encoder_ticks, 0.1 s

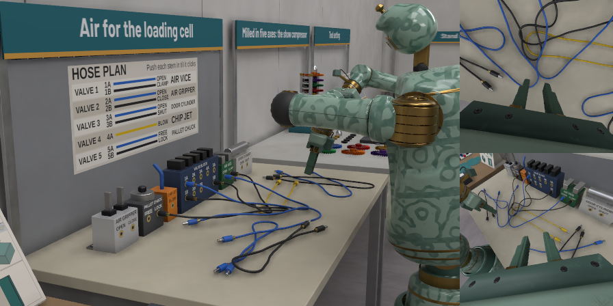R joints 125 101 -102 103 -77 86 -79, 431 -445 267, 44 63 -64, 81 -58 0, 28. L joints 102 -7 -93 96 114 -112 -35, 405 -110 142, 26 3 -96, 10 -100 -1, 28. Torso joints 274. Base. Camera -36 1523 532, 39 -90 -20, -92 -40 0
3472,3194,891,3214,1172,3026,1152,28,3208,1963,987,3138,3340,776,1653,28,274,0,0,2048

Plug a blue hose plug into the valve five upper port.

3473,3194,891,3215,1171,3027,1152,28,3206,1967,989,3143,3337,779,1653,28,274,19,34,2047
